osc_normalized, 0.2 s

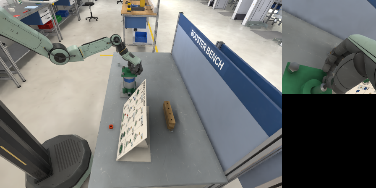R 779 -114 215, 3 -4 -100, 63 -78 5, 12, tips 15 39 147, 29 63 145, 11 77 149, -14 52 67. Base. Camera 318 -859 808, 42 60 -68, 84 -54 4

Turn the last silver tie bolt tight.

[0.000, 0.000, 0.000, 0.000, 0.000, 0.000, 0.69, 0.002, -0.036, 0.005, 0.007, 0.050, 0.012, 0.000, 0.024, 0.000, 0.000, -0.007, 0.012, 0.000, 0.000, 0.000]
